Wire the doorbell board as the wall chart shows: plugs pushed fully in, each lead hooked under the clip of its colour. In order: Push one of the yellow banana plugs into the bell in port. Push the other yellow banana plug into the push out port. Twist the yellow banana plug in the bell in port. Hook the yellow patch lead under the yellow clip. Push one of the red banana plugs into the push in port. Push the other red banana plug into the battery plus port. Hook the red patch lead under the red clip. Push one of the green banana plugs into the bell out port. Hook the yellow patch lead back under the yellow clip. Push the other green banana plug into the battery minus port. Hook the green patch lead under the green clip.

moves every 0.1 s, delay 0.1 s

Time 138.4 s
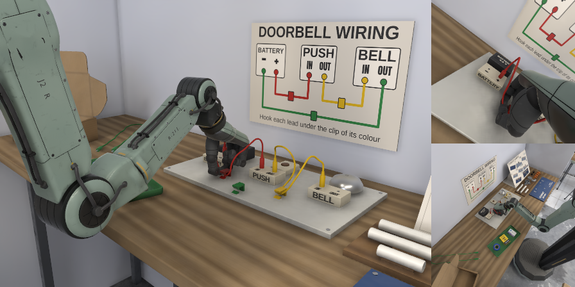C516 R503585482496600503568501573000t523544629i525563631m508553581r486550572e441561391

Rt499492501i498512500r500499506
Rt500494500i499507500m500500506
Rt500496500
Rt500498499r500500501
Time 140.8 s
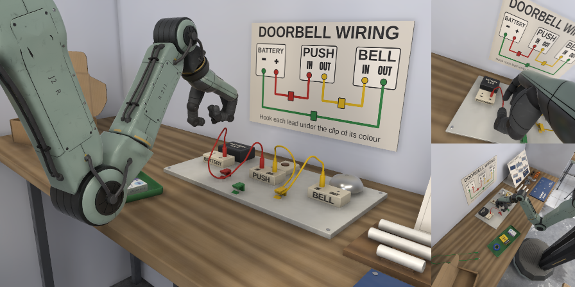C516 R492553478487596527588498548011t522535629i523578631m508553589r486549580e441561392

R495513486510523504500
R496514487510523504500
R496517486509523502500
R496519486509523501500
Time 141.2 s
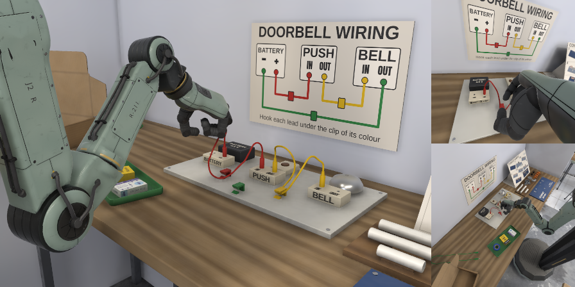C516 R491557473493590543598499519011t522535629i523578631m508553589r486549580e433563382

R498520487510523500500
R500521489510523499500
R501521492508521499500
R502519494507519499500
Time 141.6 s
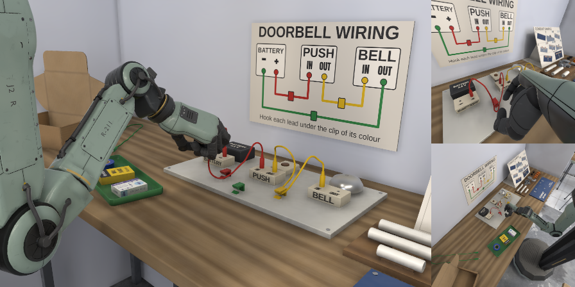C516 R491566468510583555599499483011t522535629i523578631m508553589r486549580e426563368

R502511496505511499500
hold
hold
hold
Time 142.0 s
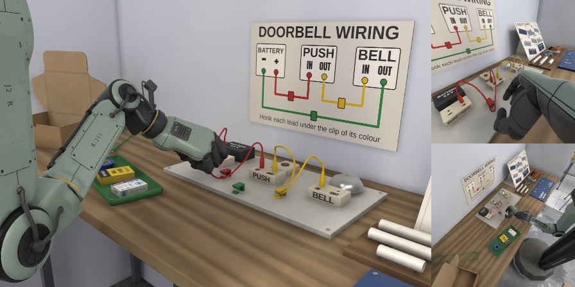C516 R492571467521578559594500466011t522535629i523578631m508553589r486549580e426563365

R503508508498498501500t500499500i500501499
R505515516497495501500
R506519518498494501500i500501500
R506519516499495501500t500499500
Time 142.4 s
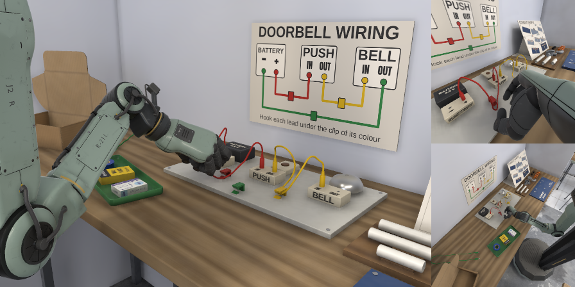C516 R493574470518580557595500470012t522534629i523579630m508553589r486549580e426563367

R504516513499497500500
R502512509
R501507505
hold
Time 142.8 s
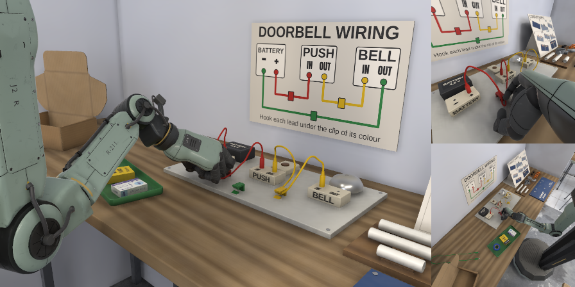C516 R494581476515581557597500474013t522534629i523579631m508553589r486549580e427563370

hold
Rt500502500i500498500
Rt500505500i500495500
Ri500495500
Ri501495500
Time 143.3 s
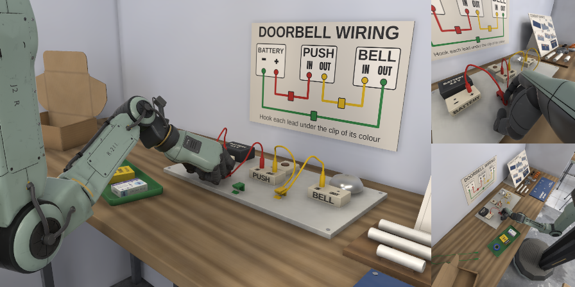C516 R495582476515581557597500474011t522535629i523577631m508553589r486549580e427563371

Ri501495500
Rt500501500i501495500
Rt500501500i500495500
Rt500502500i500495500
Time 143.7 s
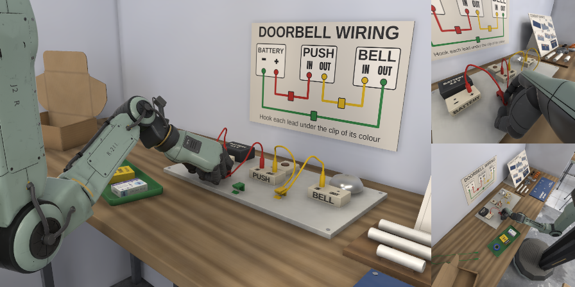C516 R495582476515581557597500474004t522539629i524571631m508553589r486549580e427563371

Rt500504500i500495500
Rt500504500i501495500
Rt500504500i501495500
Rt500504500i501495499
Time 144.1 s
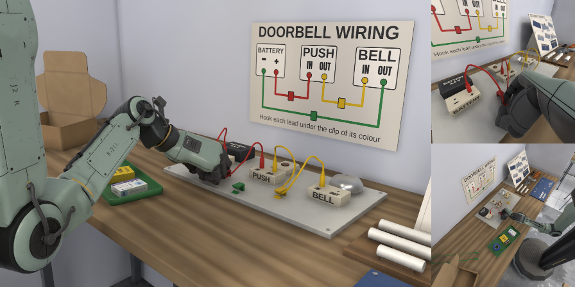C516 R495582476515581557597500474000t522542629i525565631m508553589r486549580e427563371

Rt500504500i501495498
Rt500505499
Rt500501499i500499499
Rt500503498i500496498m500500499r500500499
Rt501506497i501494496m500500496r500500496
Rt501508496i502492495
Rm500500496r500500496
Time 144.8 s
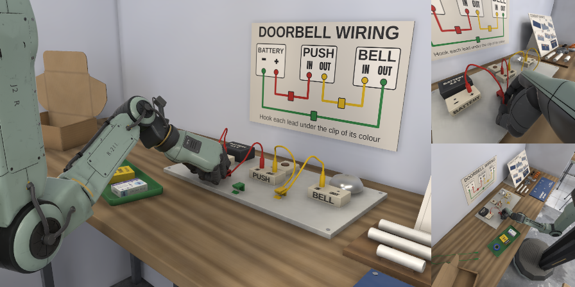C516 R495582476515581557597500474000t523545629i525562631m508553587r486549577e427563371

Ri501493496m500500496r500500497
Rm500500496r500500497
Rm500500496r500501497
Rm500500496r500501497
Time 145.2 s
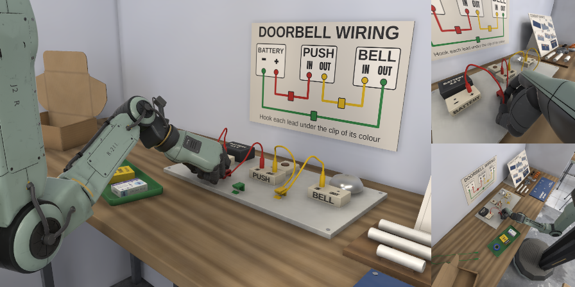C516 R495582476515581557597500474000t523545628i526562630m508553582r486549574e427563371

R500500500499498500500r500501497
R500499500495490500500m500500497r500501497
R501498501490481501500m500501497r500501497
R501498501488476501500
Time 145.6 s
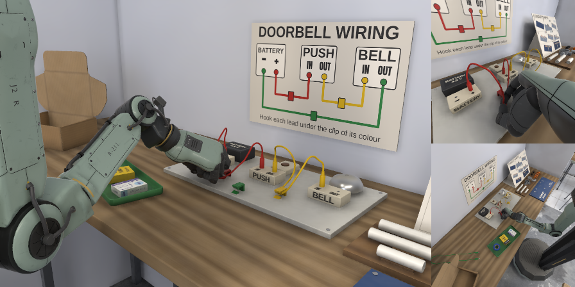C516 R494582476512583555598499481000t523545628i526562630m508553578r486550570e427563371

R501498502488474501500r500501498
R501499502487474499500
R502500502487473496500
R502501503487472495500
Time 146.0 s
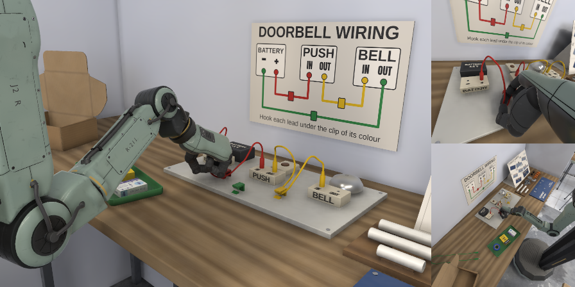C516 R494582476492593536597499524000t523545628i526562630m508554576r486551567e430563377

R503501503486472494500
R504502503487472493500
R506506505487474492500
R508508506489480492500
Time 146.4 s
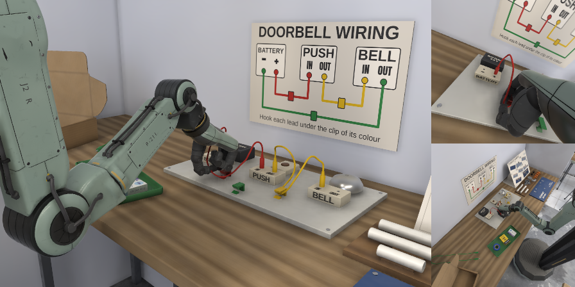C516 R496583477491599512578499563000t523546628i526561630m508554576r486551567e436563384

R509504507494489495500
R508501507
R508500507
R508500507
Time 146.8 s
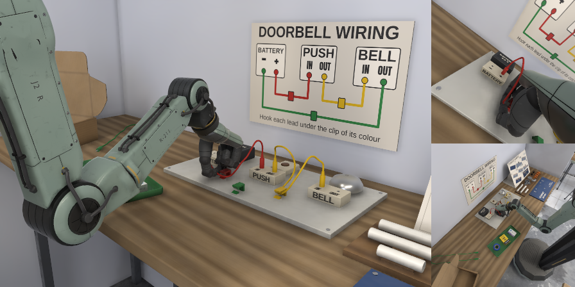C516 R499585479496600503568501573000t523546628i526562630m508554576r486551567e438562388

R508499508
R507500507
R504500504
Rt500506498
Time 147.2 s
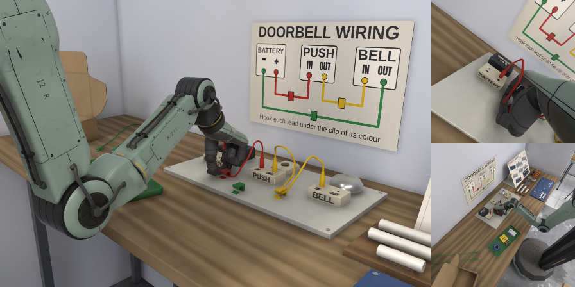C516 R503585482496600503568501573000t523546628i526561630m508554576r486551567e441561391

Rt500504499i500496498
Rt500502499i500497499m500500501r500500501
R500499500m500500502r500499502
R499495498t500503499m500499503r500499503
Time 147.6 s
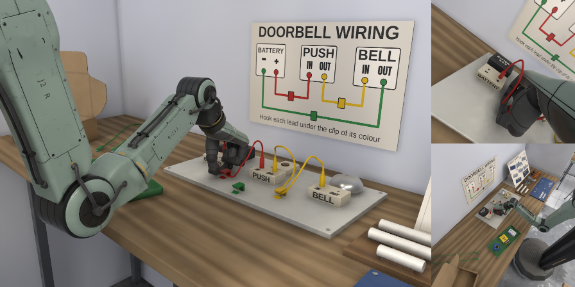C516 R503585483496600503568500573000t523545629i525562631m508554576r486551568e441561391

R497492496
R494494494501502501500
R493497493501504501500m500500501r500500501
R495498495
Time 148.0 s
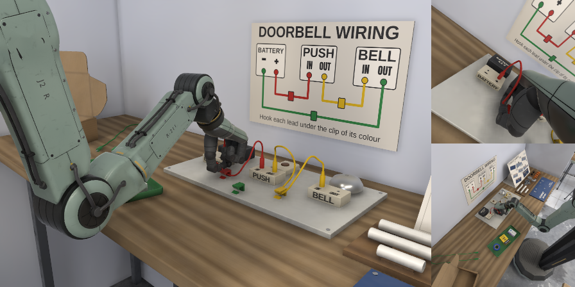C516 R501582481495600504569500572000t522545629i525562631m508553579r486550570e440562390

hold
Rt500504498
Rm500500499r500500499
hold
